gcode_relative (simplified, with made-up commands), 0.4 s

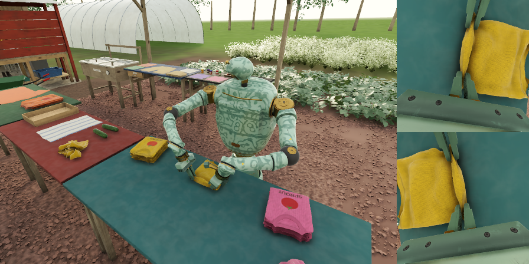R 537 -62 21, -12 41 -91, 99 2 -12, 7. L 535 68 21, -11 -43 -90, -99 2 11, 7. Base. Camera 1232 499 786, -70 -53 -48, -59 81 -2

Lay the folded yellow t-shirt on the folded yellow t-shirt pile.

T1 G91 G1 X-2.4 Y0.0 Z12.8 A0.0 B-0.9 C-0.1 S4.5
T2 G91 G1 X-2.8 Y0.6 Z12.8 A0.1 B-0.7 C0.2 S4.4
